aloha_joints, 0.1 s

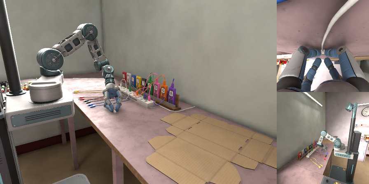R joints -70 63 50 117 52 26 49, 382 -60 24, -22 -74 -64, 55 -64 54, 19, tips 0 -19 156, 19 0 156, 0 19 155, -19 0 155. Torso joints 582. Base. Camera -42 -921 416, 54 79 -30, 83 -56 1
[-1.215, 1.106, 0.873, 2.040, 0.906, 0.455, 0.864, 0.12, 0.000, -0.019, 0.156, 0.019, 0.000, 0.156, 0.000, 0.019, 0.155, -0.019, 0.000, 0.155, 0.582, 0.000, 0.000, 0.000]

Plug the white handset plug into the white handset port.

[-1.197, 1.088, 0.846, 2.062, 0.905, 0.458, 0.860, 0.12, 0.000, -0.020, 0.156, 0.019, 0.000, 0.155, 0.000, 0.018, 0.155, -0.020, 0.000, 0.155, 0.579, 0.000, 0.000, 0.000]
